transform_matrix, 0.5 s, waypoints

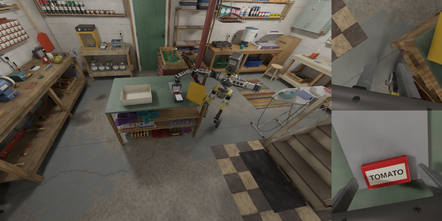R 517 -544 907, 0 0 -100, -73 69 0, 110. L 383 39 1003, 26 0 -97, -1 -100 0, 36. Base. Camera 1769 155 1925, -57 -40 -72, -60 80 3
right matrix: -0.685 -0.728 0.003 0.517 -0.728 0.685 -0.003 -0.544 0.000 -0.004 -1.000 0.907; gripper: 0.110
left matrix: 0.966 -0.006 0.260 0.383 -0.006 -1.000 0.001 0.039 0.260 -0.003 -0.966 1.003; gripper: 0.036
base: 0.000 0.000 0.000

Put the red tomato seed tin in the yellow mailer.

right matrix: -0.685 -0.728 0.004 0.517 -0.728 0.685 -0.003 -0.544 -0.001 -0.005 -1.000 0.887
left matrix: 0.966 -0.006 0.260 0.383 -0.006 -1.000 0.001 0.039 0.259 -0.003 -0.966 1.003
